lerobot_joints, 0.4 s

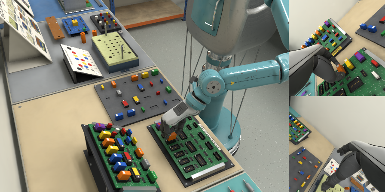R joints 123 2 -87 89 -101 92 -94, 467 69 393, 0 0 -100, 100 0 0, 96, tips 15 -12 123, 21 106 124, 4 106 125. L joints 38 67 -48 95 50 -44 31, 515 421 52, 1 0 -100, -100 0 -1, 13, tips 16 -26 124, 15 -64 125, 7 -45 63. Torso joints 329. Base. Camera 869 944 780, -32 -67 -67, -91 42 1
{"right_j1.pos": 122.8, "right_j2.pos": 1.9, "right_j3.pos": -87.1, "right_j4.pos": 88.6, "right_j5.pos": -100.5, "right_j6.pos": 92.2, "right_j7.pos": -93.7, "right_grip.pos": 100, "right_thumb_x.pos": 15.0, "right_thumb_y.pos": -12.0, "right_thumb_z.pos": 123.1, "right_index_x.pos": 21.2, "right_index_y.pos": 105.6, "right_index_z.pos": 124.3, "right_middle_x.pos": 4.0, "right_middle_y.pos": 106.3, "right_middle_z.pos": 125.3, "left_j1.pos": 37.7, "left_j2.pos": 67.1, "left_j3.pos": -47.8, "left_j4.pos": 94.5, "left_j5.pos": 50.2, "left_j6.pos": -43.9, "left_j7.pos": 31.1, "left_grip.pos": 14, "left_thumb_x.pos": 15.5, "left_thumb_y.pos": -26.2, "left_thumb_z.pos": 124.2, "left_index_x.pos": 15.2, "left_index_y.pos": -64.1, "left_index_z.pos": 125.0, "left_middle_x.pos": 6.8, "left_middle_y.pos": -44.7, "left_middle_z.pos": 62.8, "t1.pos": 329.1, "forward.pos": 0.0, "left.pos": 0.0, "turn_left.pos": 0.0}

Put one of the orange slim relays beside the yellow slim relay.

{"right_j1.pos": 122.8, "right_j2.pos": 1.8, "right_j3.pos": -87.1, "right_j4.pos": 88.6, "right_j5.pos": -100.5, "right_j6.pos": 92.2, "right_j7.pos": -93.7, "right_grip.pos": 100, "right_thumb_x.pos": 15.0, "right_thumb_y.pos": -12.0, "right_thumb_z.pos": 123.1, "right_index_x.pos": 21.2, "right_index_y.pos": 105.6, "right_index_z.pos": 124.3, "right_middle_x.pos": 4.0, "right_middle_y.pos": 106.3, "right_middle_z.pos": 125.3, "left_j1.pos": 39.2, "left_j2.pos": 65.7, "left_j3.pos": -48.2, "left_j4.pos": 92.5, "left_j5.pos": 52.3, "left_j6.pos": -45.5, "left_j7.pos": 28.8, "left_grip.pos": 0, "left_thumb_x.pos": 16.5, "left_thumb_y.pos": -39.0, "left_thumb_z.pos": 121.2, "left_index_x.pos": 17.2, "left_index_y.pos": -51.4, "left_index_z.pos": 121.2, "left_middle_x.pos": 6.8, "left_middle_y.pos": -44.7, "left_middle_z.pos": 62.8, "t1.pos": 329.1, "forward.pos": 0.0, "left.pos": 0.0, "turn_left.pos": 0.0}
